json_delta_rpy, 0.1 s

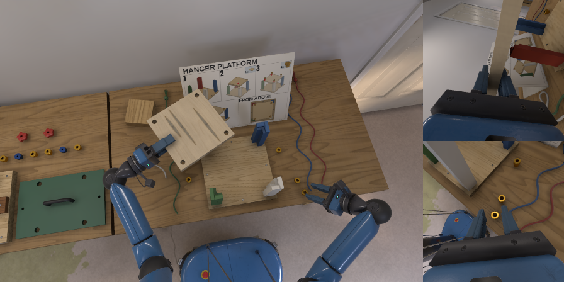R 364 -316 920, 47 51 -72, 74 -67 0, 36. L 593 159 1068, 43 -90 8, 3 -7 -100, 25. Base. Camera 264 70 1940, 33 -5 -94, -16 -99 -1

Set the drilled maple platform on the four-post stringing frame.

{"left": {"position": {"x": -12.7, "y": -22.1, "z": -1.5}, "rotation": {"roll": -0.1, "pitch": -0.1, "yaw": -3.8}, "grip": 0.01}}
